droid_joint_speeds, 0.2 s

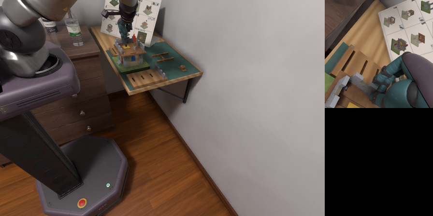R joints 32 51 60 109 -27 19 -48, 488 209 910, 11 0 -99, 21 98 3, 1, tips 15 38 125, 23 54 126, 6 54 125, -10 43 56, -22 41 51. Torso joints 681. Base. Camera 68 -573 1293, 48 49 -73, 77 -63 9

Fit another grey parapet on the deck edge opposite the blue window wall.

[-0.03, 0.04, -0.05, 0.00, -0.02, -0.05, 0.00, 1.00, 0.000, 0.000, 0.000, 0.000, 0.000, 0.000, 0.000, 0.000, 0.000, 0.000, 0.000, 0.000, 0.000, 0.000, 0.000, 0.000, 0.000, 0.000, 0.00]
